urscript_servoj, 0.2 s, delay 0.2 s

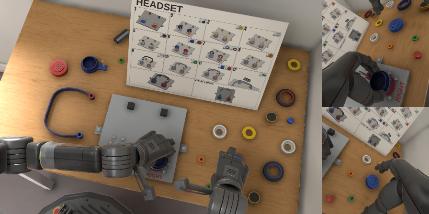R joints 15 26 -4 119 31 -90 2, 443 -250 119, 0 0 -100, 96 28 0, 96, tips 15 -12 123, 24 105 124, 6 106 125, -10 40 66, -21 39 60. L joints 28 1 -56 103 -1 -88 40, 397 -86 59, 0 0 -100, -95 32 0, 43, tips 15 -18 124, 24 -75 125, 6 -77 126, -11 -43 56, -22 -42 51. Torso joints 303. Base. Camera 203 -222 1083, 30 20 -93, 58 -81 1
servoj([0.2549, 0.4482, -0.0665, 2.0808, 0.5387, -1.5649, 0.0435]) # right
rq_move(0) # right
set_thumb([0.015, -0.012, 0.123]) # right
set_index([0.024, 0.105, 0.124]) # right
set_middle([0.006, 0.106, 0.125]) # right
set_ring([-0.010, 0.040, 0.066]) # right
set_little([-0.021, 0.039, 0.060]) # right
servoj([0.4821, 0.0180, -0.9841, 1.7997, -0.0258, -1.5276, 0.7066]) # left
rq_move(141) # left
set_thumb([0.015, -0.018, 0.124]) # left
set_index([0.024, -0.075, 0.125]) # left
set_middle([0.006, -0.077, 0.126]) # left
set_ring([-0.011, -0.043, 0.056]) # left
set_little([-0.022, -0.042, 0.051]) # left
set_torso([0.303])
set_base([0.000, 0.000, 0.0000])

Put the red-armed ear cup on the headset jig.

set_index([0.024, 0.106, 0.124]) # right
set_middle([0.005, 0.106, 0.125]) # right
set_ring([-0.010, 0.040, 0.067]) # right
set_little([-0.021, 0.038, 0.060]) # right
servoj([0.4588, 0.0244, -1.0036, 1.7972, -0.0775, -1.5074, 0.7381]) # left
rq_move(180) # left
set_thumb([0.016, -0.032, 0.121]) # left
set_index([0.023, -0.069, 0.125]) # left
set_middle([0.006, -0.069, 0.123]) # left
set_base([0.000, 0.000, 0.0001])
